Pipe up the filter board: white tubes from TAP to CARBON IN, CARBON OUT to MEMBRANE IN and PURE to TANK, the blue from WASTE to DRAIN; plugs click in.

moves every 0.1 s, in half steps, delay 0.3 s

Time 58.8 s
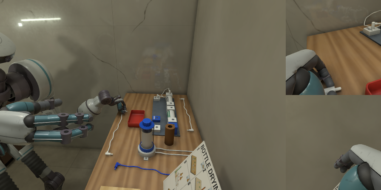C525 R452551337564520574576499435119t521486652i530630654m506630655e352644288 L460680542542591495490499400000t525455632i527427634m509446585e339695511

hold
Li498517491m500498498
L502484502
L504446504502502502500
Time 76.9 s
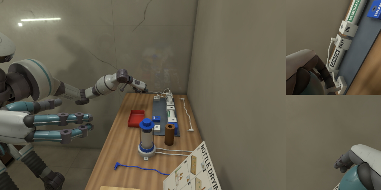C525 R452551337564520574576499435119t521486652i530630654m506630655e352644288 L496645563513577563401505516000t523457632i528429635m509444579e369655567

L603500443523500493500t503485493i503516491m500500499
L608506456521500494500t503483492i503517490
L611510462521500494500t503481490i504519488
L613512465521500494500
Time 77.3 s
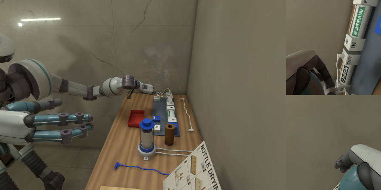C525 R452551337564520574576499434119t521486652i530630654m506630655e352644288 L512640546515562577401507514000t523457632i527429635m509444579e389646566

L613518465521502494500t504481491m500500501
L609522466519502494500t505481491
L579542475517502494500
L544556485513502495500
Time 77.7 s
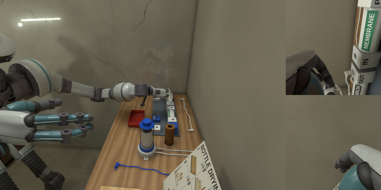C525 R452551337564520574576499434119t521486652i530630654m506630655e352644288 L535640539516548586401508513000t522456632i528429635m509444578e409645553

L517544496508504497500
L504518500t505482492i503518490
Lt504486494i502515492m500499499
Lt504490496i502511494m500499498
